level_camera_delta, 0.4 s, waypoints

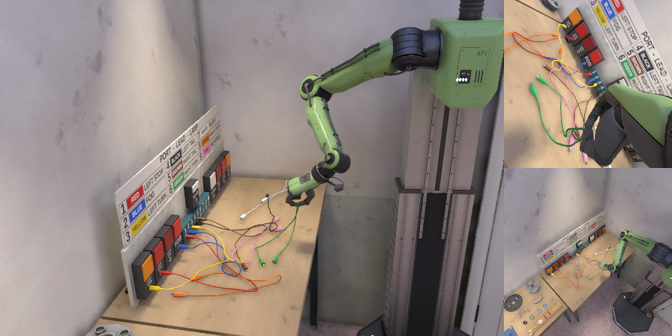R 122 726 1387, -10 92 37, -99 -8 -8, 0, tips 17 37 106, 19 50 109, 7 44 65, -10 42 58. Base. Camera 877, -2 39 92, 100 4 0

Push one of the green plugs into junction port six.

R535595590480548495500t501505498i502494496m500501500r500500500
